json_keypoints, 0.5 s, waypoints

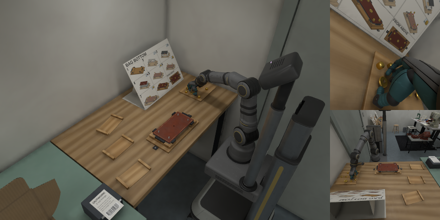R 497 -154 13, 0 0 -100, 92 -40 0, 19, tips 13 17 90, 14 62 91, 5 36 63. Base. Camera -179 1008 1006, 46 -60 -65, -79 -62 1
{"arm": {"points": [496.5, -153.2, 133.5, 478.6, -145.8, 13.4, 514.7, -161.6, 13.6], "thumb": [13.3, 17.1, 90.2], "index": [13.9, 62.0, 90.9], "middle": [5.4, 36.3, 62.6]}, "base": [0.0, 0.0, 0.000]}

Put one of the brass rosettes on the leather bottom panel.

{"arm": {"points": [496.7, -153.2, 133.3, 482.4, -147.4, 13.3, 511.3, -160.0, 13.4], "thumb": [14.3, 22.1, 90.2], "index": [14.0, 55.3, 91.0], "middle": [5.5, 36.3, 62.7]}}
